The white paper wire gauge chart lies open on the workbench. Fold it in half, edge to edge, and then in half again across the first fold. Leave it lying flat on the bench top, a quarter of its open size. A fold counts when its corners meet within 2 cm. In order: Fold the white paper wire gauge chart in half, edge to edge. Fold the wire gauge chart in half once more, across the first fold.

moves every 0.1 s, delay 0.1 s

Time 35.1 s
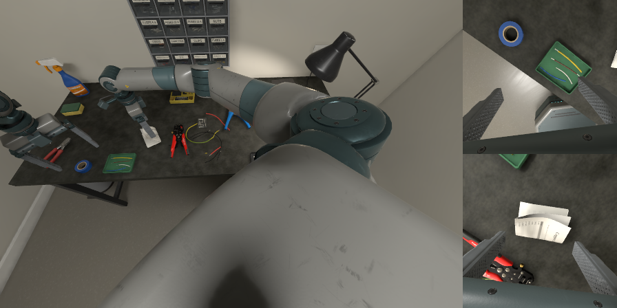C561 R395654376500600500446500584115e481581369 L351632323500600500567500575128e360565238

R509519504
R510524506500501500463
R509527505
R506526503
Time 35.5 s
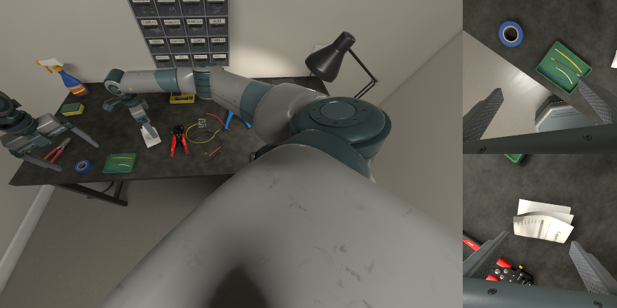C561 R397658377500600500446500584089e482583369 L351632323500600500567500575128e360565238

R502524500
R499521498
R499519497
R499516497
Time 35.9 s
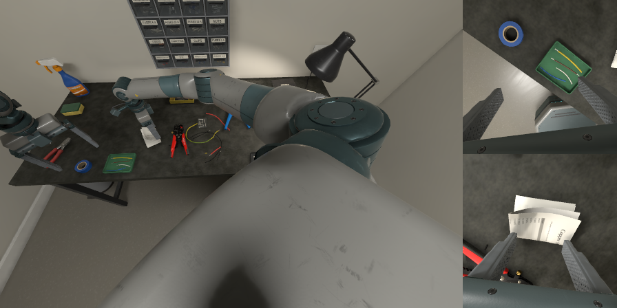C561 R398667378500600499447501585078e482586367 L351632323500600500567500575128e360565238

R499513498
R499510499
R500506499
hold
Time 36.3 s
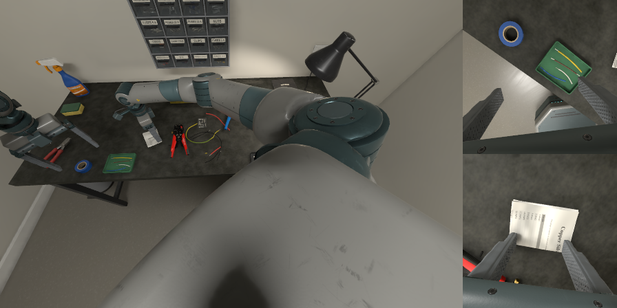C561 R397671377500600500447501585078e481588365 L351632323500600500567500575128e360565238

hold
R501504499
hold
hold
R501504499500500500497
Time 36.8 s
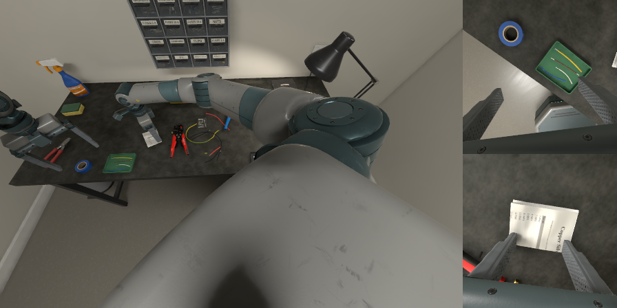C561 R398673375500600500447500585078e481590362 L352634321500600500567500574128e361567236

hold
R501504499500500500497
hold
R502504498500500500497
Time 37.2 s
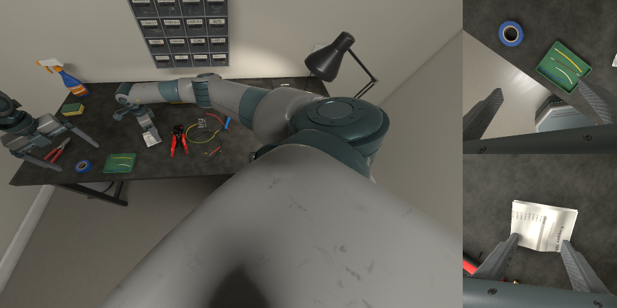C561 R398673375500600500447500585073e481590362 L352634321500600500567500574128e361567236

hold
hold
hold
R502504499500500500496
hold
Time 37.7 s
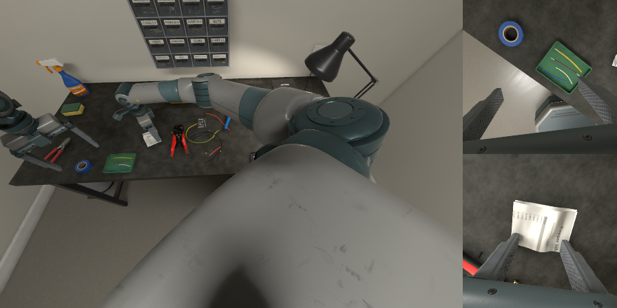C561 R397671378500600500447500585071e480588365 L351632323500600500567500575128e360565239

hold
hold
R502504499500500500496
hold
hold
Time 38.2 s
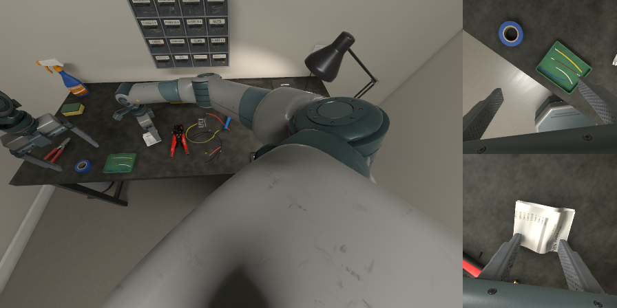C561 R398673375500600500447500585064e482590362 L352634321500600500567500574128e361567236

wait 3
R502499499
R502493499
R502484499
R501475499500500500513
R500466499
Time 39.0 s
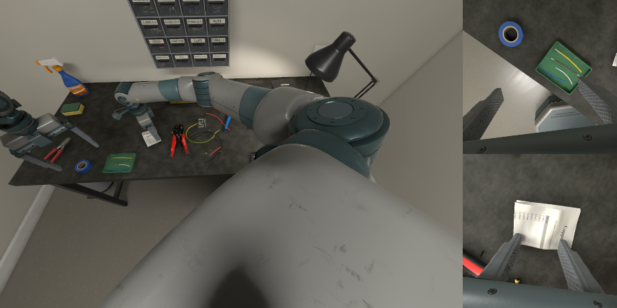C561 R397669377500600500447500585063e481588366 L351632323500600500567500575128e360565238

R499461498500500500527
R497456496
R496453496500500500514
R496456496
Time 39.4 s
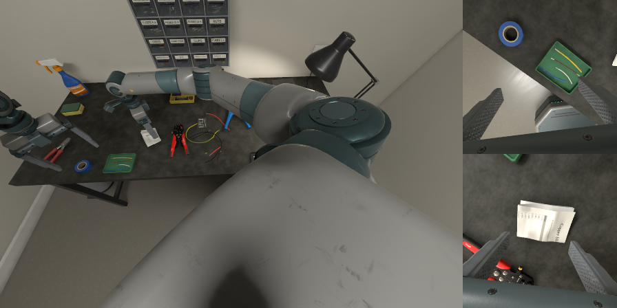C561 R396657377500600500447500585114e481583368 L351632323500600500567500575128e360565238

R497464497
R498476497e493494498
Re494498497
R500494498
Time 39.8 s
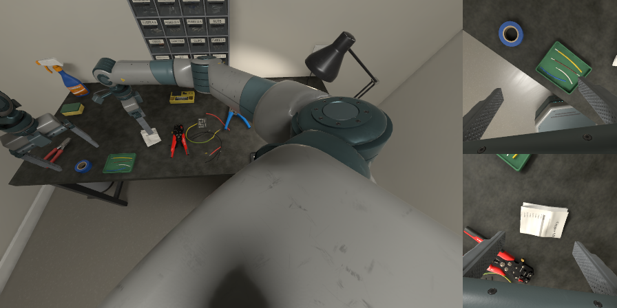C561 R395647376500600500447500585115e481577370 L351632323500600500567500575128e360565238

hold
hold
hold
R502507500500500500491
R503516502500500500475
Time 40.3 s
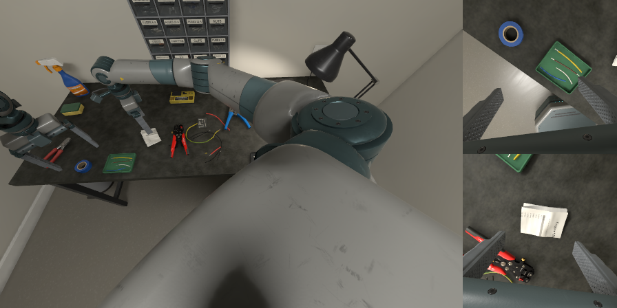C561 R395646376500600500446500584115e480577370 L351632323500600500567500575128e360565238

R505528503
R505536505500500500488
R506541505
R505541504
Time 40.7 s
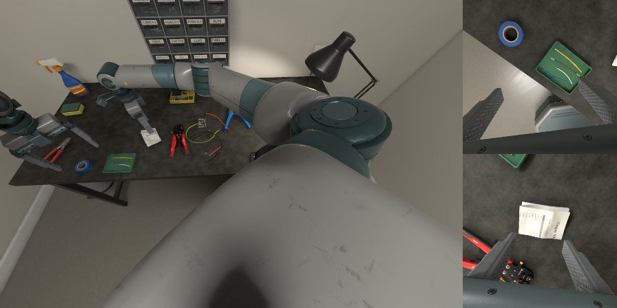C561 R396653377500600500447500585079e481580369 L351632323500600500567500575128e360565238

R504536502
R502531500
R501525499
R501522499
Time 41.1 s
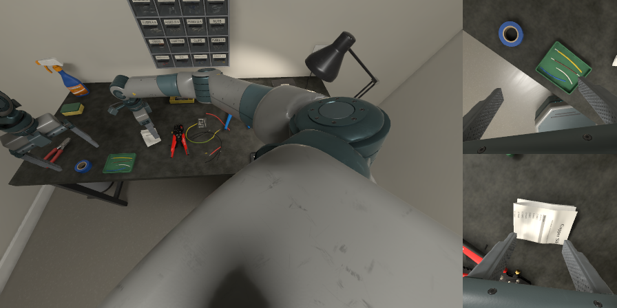C561 R397665378501600500446501584078e481586366 L351632323500600500567500575128e360565238

R501517499
R501512500
R501507500500500500497
hold
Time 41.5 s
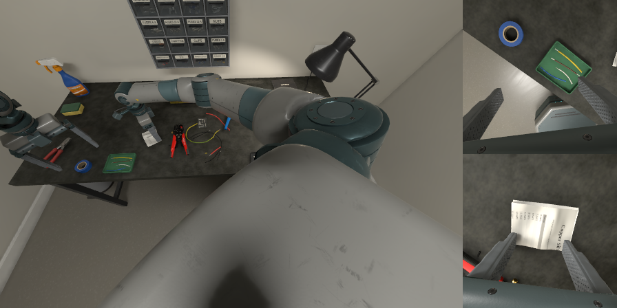C561 R397671378500600500446500584078e480588365 L351632323500600500567500575128e360565238

R502505499500500500492
hold
R502505499500500500492
hold
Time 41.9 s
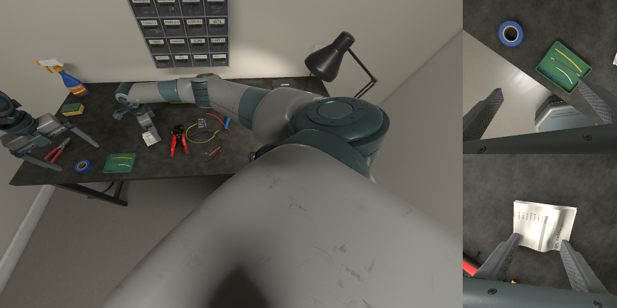C561 R398673376500600500447500585071e481590362 L352634321500600500567500574128e361567236

R502505499500500500493
hold
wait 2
R502499499
R502493499
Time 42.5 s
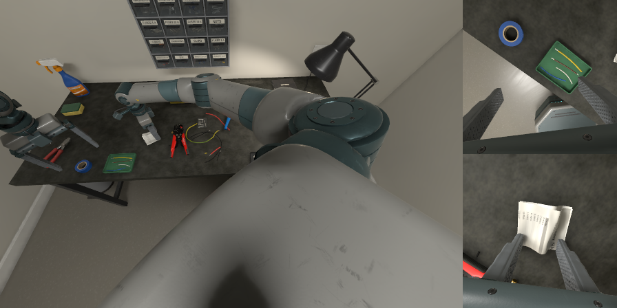C561 R398673376500600500447500585057e481590362 L352634321500600500567500574128e361567236

R502484499
R501474499500500500517
R500464498
R499458497500500500528
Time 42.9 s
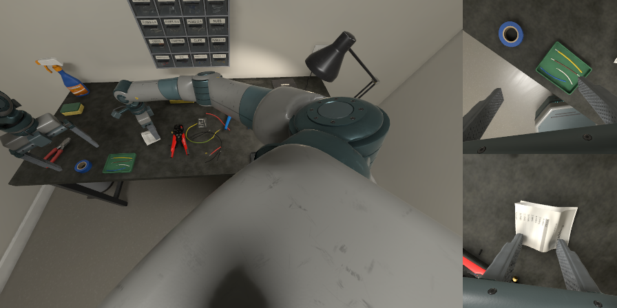C561 R397668378500600500446500584073e481587366 L351632323500600500567500575128e360565238

R498455496
R496454496500500500514
R496458496
R497465497
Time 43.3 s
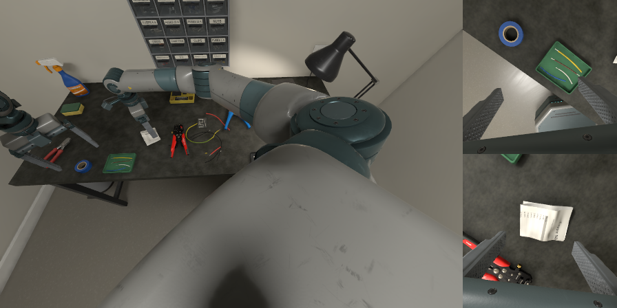C561 R396655378500600500446500584115e481581369 L351632323500600500567500575128e360565238

R498477497
R500487498
hold
hold
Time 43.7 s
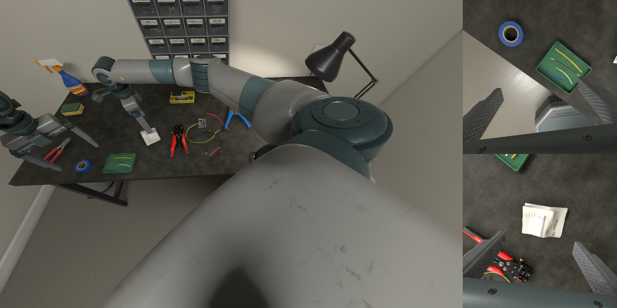C561 R395646377500600500446500584115e480576370 L351632323500600500567500575128e360565238

hold
R503505498500500500484
R505512497500500500460
R507521495500500500469
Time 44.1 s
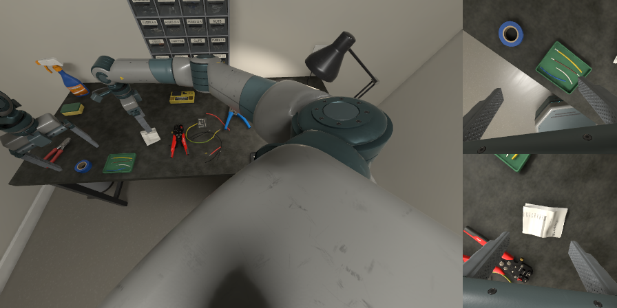C561 R395647377500600500446500584086e480576370 L351632323500600500567500575128e360565238

R509527494500499500466
R510531494
R511534493500499500487
R509533494
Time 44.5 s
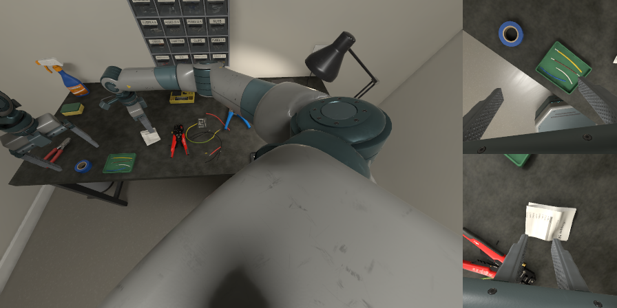C561 R397655375500600500446500584029e482581370 L351632323500600500567500575128e360565238

R507532495e501520492
R505529496e498518491
R502525497e496516490
R501522498
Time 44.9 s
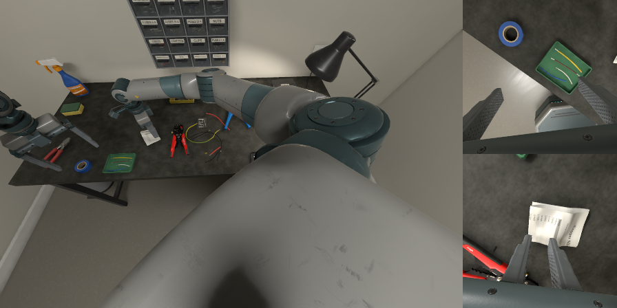C561 R399665374500600500446500584029e484586368 L351632323500600500567500575128e360565238

R500518499
R501515499
R501512499
R501508499500500500497
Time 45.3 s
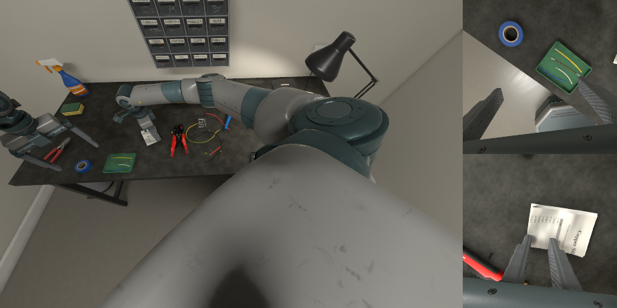C561 R399671374500600500446500584029e483590366 L351632323500600500567500575128e360565238

R502507499500500500496
R501507499500500500509
hold
R502506499
hold
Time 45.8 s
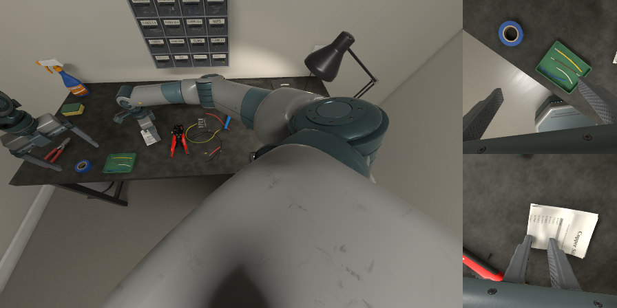C561 R400673372500600500446500584027e484592364 L352634321500600500567500574128e361567236

hold
hold
R502506499500500499495
hold
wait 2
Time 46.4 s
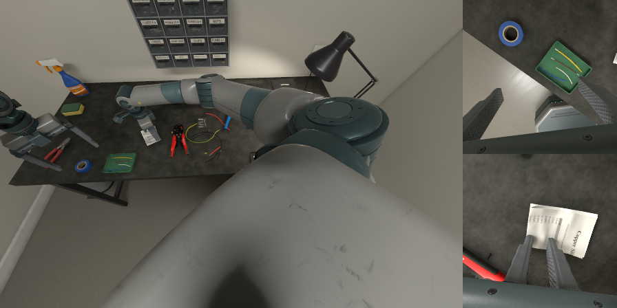C561 R400672372500600500446500584024e484591363 L352633321500600500567500574128e361567236

R502506499499500500493
hold
hold
hold
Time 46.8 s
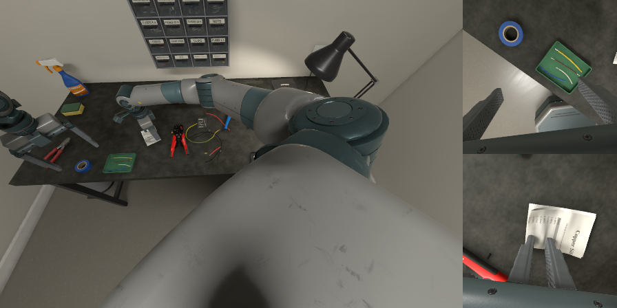C561 R400672372500600500446500584019e484591363 L352633321500600500567500574128e361567236

hold
hold
R502507498500500499507
hold
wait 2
